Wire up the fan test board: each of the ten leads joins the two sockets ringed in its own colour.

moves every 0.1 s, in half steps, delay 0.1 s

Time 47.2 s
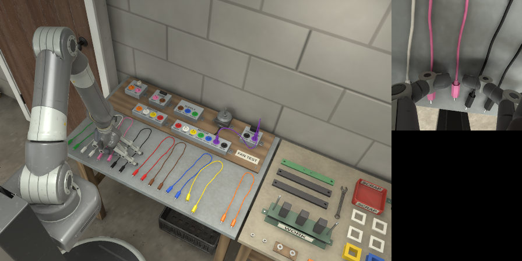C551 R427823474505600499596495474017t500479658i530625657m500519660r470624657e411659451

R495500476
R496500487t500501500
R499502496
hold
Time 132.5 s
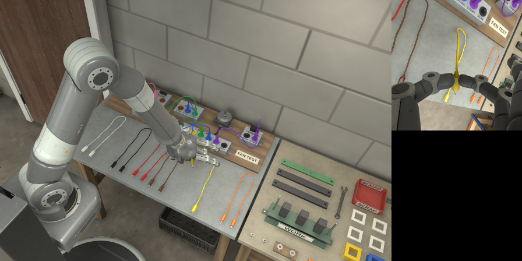C551 R516781446539589525592463489005t500484658i530596676m500512660r470596676e451633401

R500494581537526475500i500498501r500499500
R500498573537524475500e513528553
R501500568537524477500
R499500571540524478500
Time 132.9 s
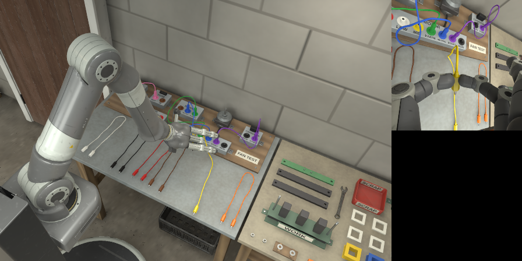C551 R517779464560571537579454461005t500484658i530595676m500512660r470595676e450637410

R498500573542524480500
R497502580547522483500
R498502590554522485500
R498514596558522486500
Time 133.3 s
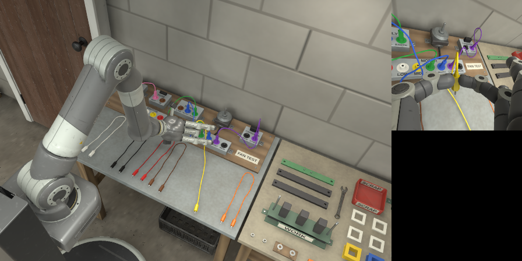C551 R518778480576548544564462433005t500484658i530595677m500512660r470595676e455647424

R497530601559520490500
R500558587557518494500e514628594
R503586563549514497500e483640602
R505594540532508497500e472626585
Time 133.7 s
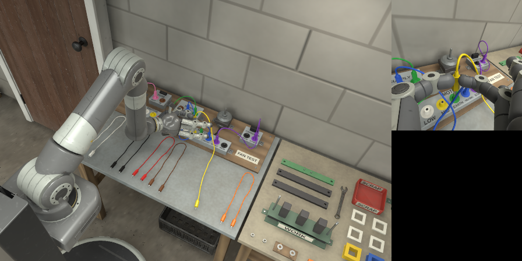C551 R518786500585524547550492414005t500484658i530595677m500512660r470595676e460670442

R505578519e485594550
R505550505504500499500
R504522499
hold
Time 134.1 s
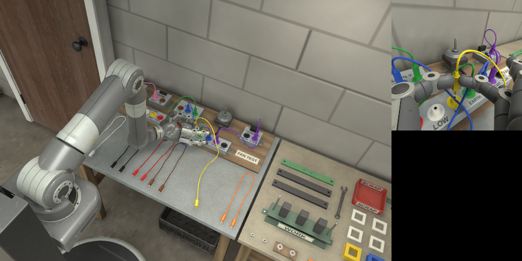C551 R519800504586517547548500412005t500484658i530595677m500512660r470595676e457690454

R500500500
hold
R500500494
R498500486
R498506484
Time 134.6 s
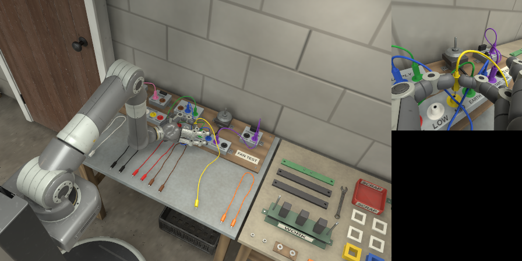C551 R519800504586517547548500412005t500484658i530595677m500512660r470595676e457691454

R499518490
R494520500
R483510507
R474502510
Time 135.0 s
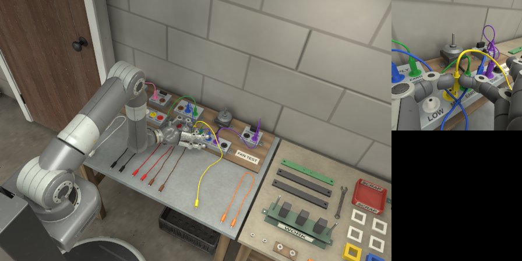C551 R518803502586517548548500412005t500484658i530595677m500512660r470595676e457693455

R472500510
R477500508
hold
R502500499
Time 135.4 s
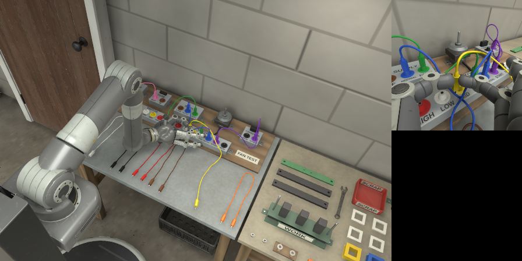C551 R513803504586517548548500412005t500484658i530595677m500512660r470595676e455693457

R509500495
R511494495
R506482498
R511480503
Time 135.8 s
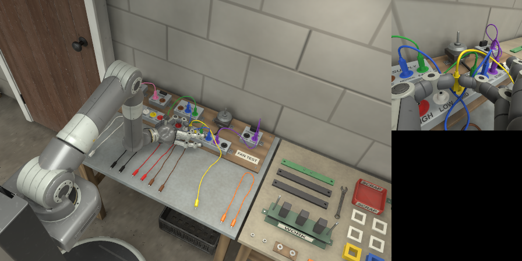C551 R514803503586517547548500412005t500484658i530595677m500512660r470595676e455693456

R527490507
R531498508
R518500503
hold
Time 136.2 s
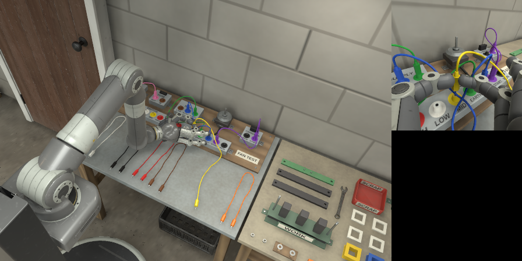C551 R519800504586517547548500412005t500484658i530595677m500512660r470595676e457691455

hold
hold
R497500490
R493500481
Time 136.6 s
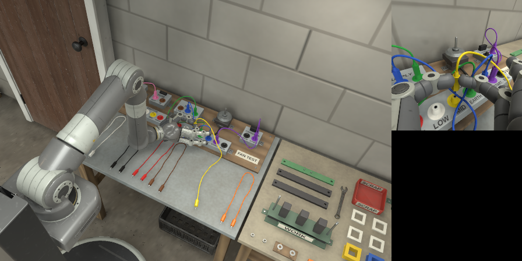C551 R519800504586517548548500412005t500484658i530595677m500512660r470595676e457691455

R494510485
R501520496
R510516499
R516506500
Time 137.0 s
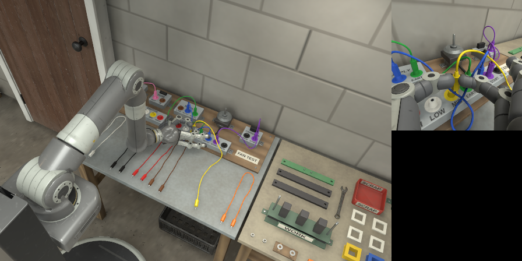C551 R518802502586517548548500412005t500484658i530595677m500512660r470595676e457692455

R520500497
R518500497
R512500499
R502500501
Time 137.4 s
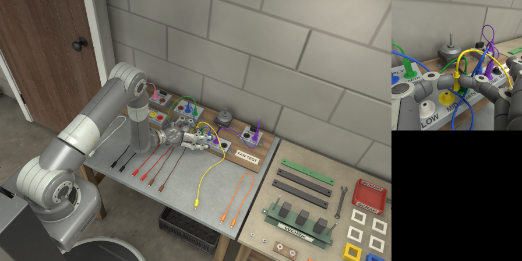C551 R522803501586517547548500412005t500484658i530595677m500512660r470595676e459693454

R492498502
R486496502
R490488501
R496480501
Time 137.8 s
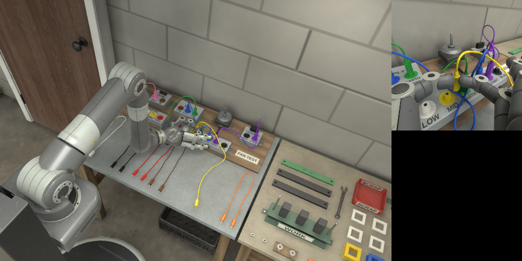C551 R521803502586517547548500412005t500484658i530595677m500512660r470595676e458693454

R494486510
R491494519
R494498516
hold
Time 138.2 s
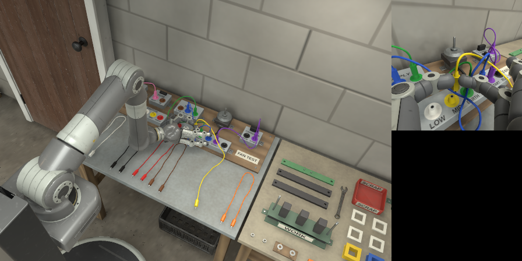C551 R520800504586517548548500412005t500484658i530595677m500512660r470595676e457691455

R500500500
hold
R500502500
R500506500
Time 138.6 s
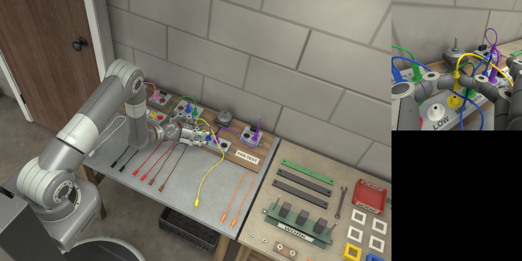C551 R519800505586517547548500412005t500484658i530595677m500512660r470595676e456691455

R502510499
R501512502
R500510500
R500508500
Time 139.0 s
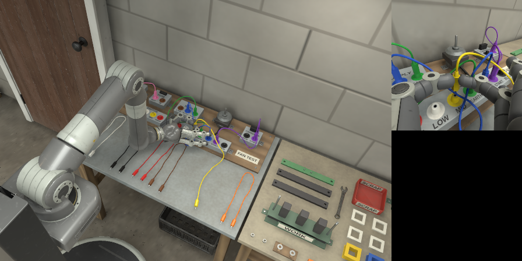C551 R520802505586517547548500412005t500484658i530595677m500512660r470595676e457693455

R499506498
R493504496
R485504492
hold
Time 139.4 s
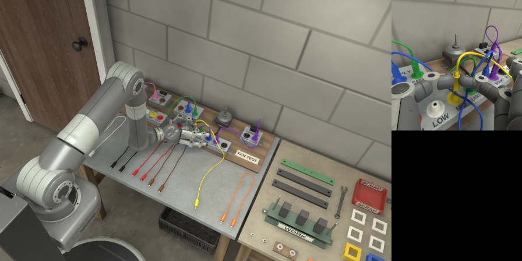C551 R519803504586517547548500412005t500484658i530595677m500512660r470595676e457693456

hold
hold
R495502497t500514491i500502499m500477485r500502499
R495504497t500519487m500470478e507502496
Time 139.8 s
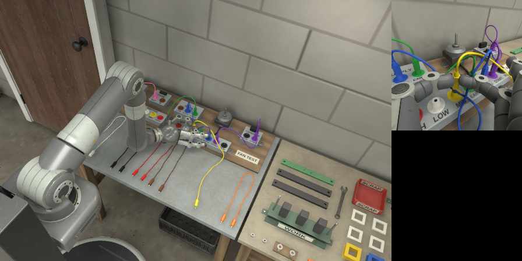C551 R518803504586517548548500412005t500484658i530595677m500513660r470595676e456694456

R495506497t500520487i500501499r500501500e504506499
R495510497m500469478r500499500e501506502
R495512497i500499500m500469477
R495514497
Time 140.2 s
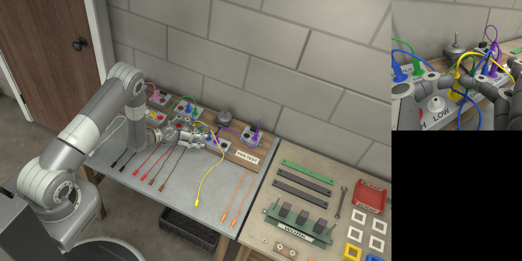C551 R518803504586517548548500412005t500484659i530596676m500512661r470596676e457694456

R496514499t500521486m500468476
R495516497
R495518497
R495520497
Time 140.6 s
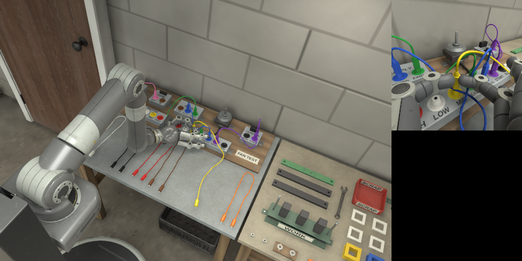C551 R518804504586516548548500412004t500485659i530595676m500512661r470595676e457696456

R495524497
R495524497
hold
hold
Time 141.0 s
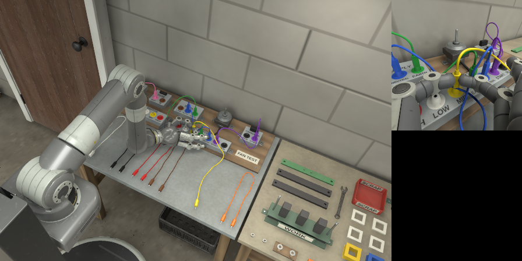C551 R518806504586516548548500412004t500485659i530595676m500513661r470595676e457697456

R495504495
R495500495
R495498497
hold
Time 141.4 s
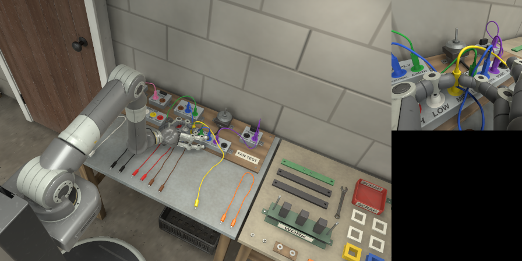C551 R518807504586517548548500412004t500485659i530595676m500512662r470595676e457697456

hold
hold
R498500499
R500498500
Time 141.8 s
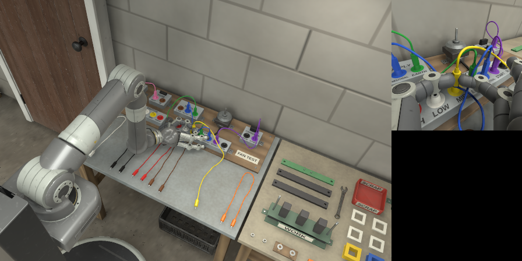C551 R518807504586517548548500412004t500485659i530595676m500512662r470595676e457697456

R500496500
R500494500
hold
R500492500
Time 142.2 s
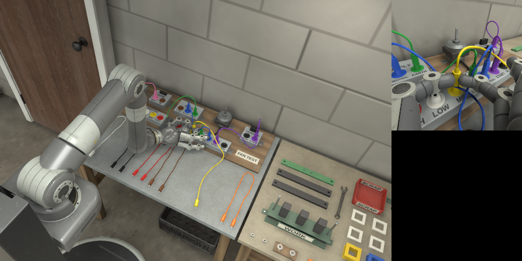C551 R518807504586517547548500412004t500485659i530595676m500512662r470595676e457697456

R500490500
hold
R498494499
R498496499
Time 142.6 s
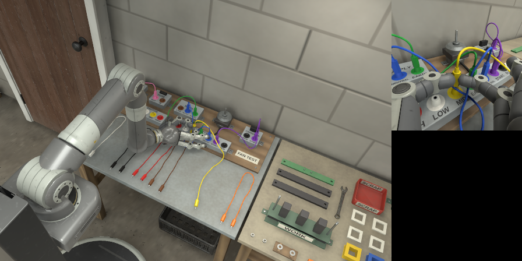C551 R518805504586517548548500412004t500485659i530595676m500512662r470595676e457696456

R498496499
R497498497
R498496499
R498496499
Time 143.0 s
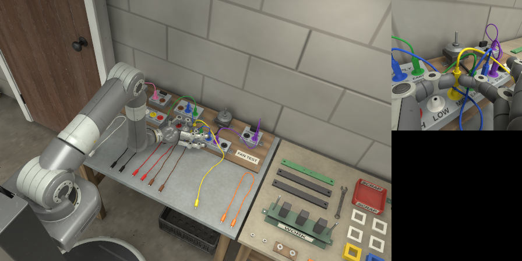C551 R518804504586517548548500412003t500485659i530595676m500512662r470595676e457695456

R500494500
R502490499
R502488499
R500490500
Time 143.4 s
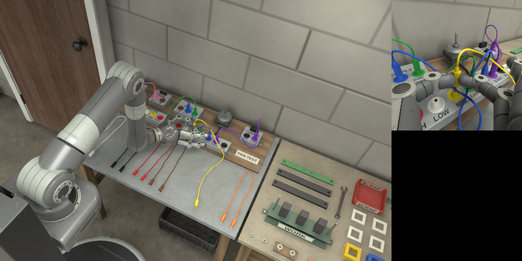C551 R518802504586517548548500412003t500485659i530595676m500512662r470595676e457693455

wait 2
R500500500
hold
Ri500499501m500469477r500500501
R492500500t500517489m500473481
R484500500t500515490m500475484r500499501
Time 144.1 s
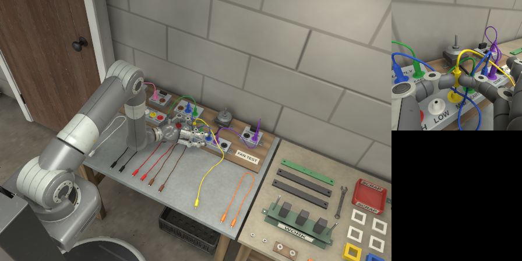C551 R518802504586517547548500412003t500485659i530595676m500512662r470595676e457692455

R480498502t500514491m500477485
R480498502t500513492m500479487
R480500502
R482500501t500512493m500480488
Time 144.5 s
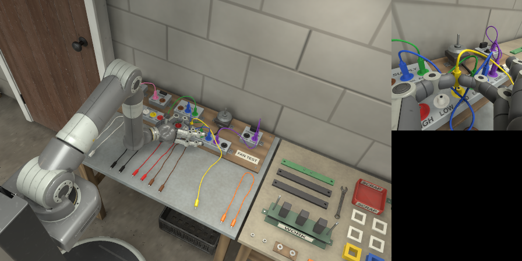C551 R514801504586518548548500412003t500485659i530594677m500512662r470594677e455692456

R489496499m500481488
R498490499t500511493
R504482499m500482489
R508472500
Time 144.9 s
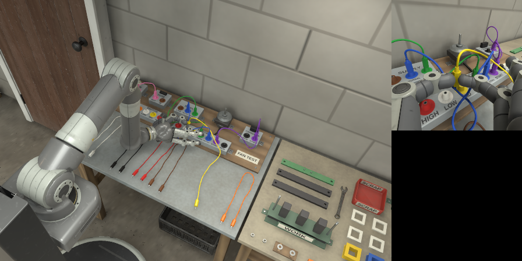C551 R511801504586517547548500412003t500485659i530594677m500512662r470594677e453691456

R515470500
R520474498
R522486498
R518500499
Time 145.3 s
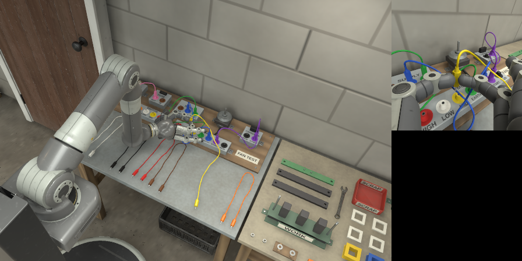C551 R514795504586517547548500412004t500485659i530594677m500512662r470594677e454685454

R513514501
R508524500
R504526501
R502522499
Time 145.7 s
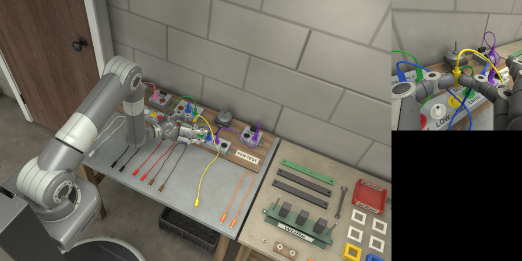C551 R517797504586517547548500412004t500485659i530594677m500512662r470594677e456688454

R502516499
R500510500
R500504500
hold
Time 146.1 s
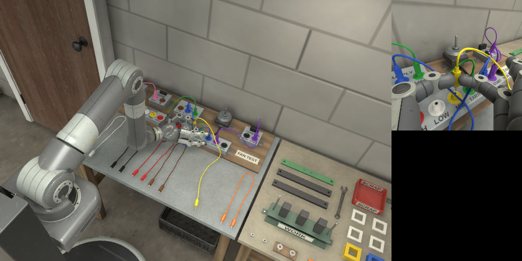C551 R518801504586517547548500412004t500485659i530594677m500512662r470594677e456691455

hold
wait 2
R502490499e505492495
R502482499e506482490
R506476498
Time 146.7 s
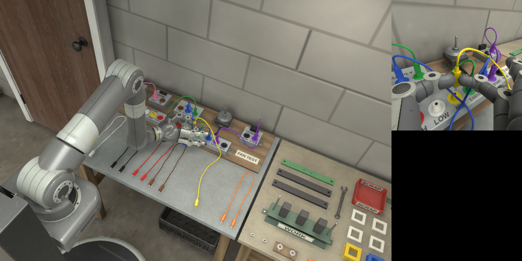C551 R518800504586517547548500412004t500485659i530594677m500512662r470594677e457691455

R510480499
R508496500
R506514498
R502524499
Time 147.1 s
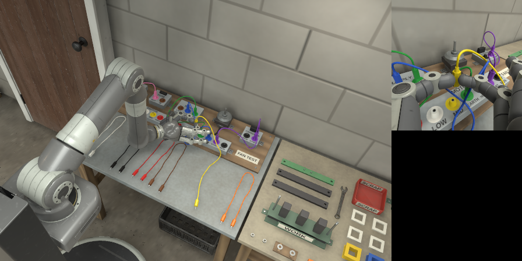C551 R520798503586518548548500412004t500485659i530594677m500512662r470594677e457688453

R500524500
R496516501
R492504502
R490500501
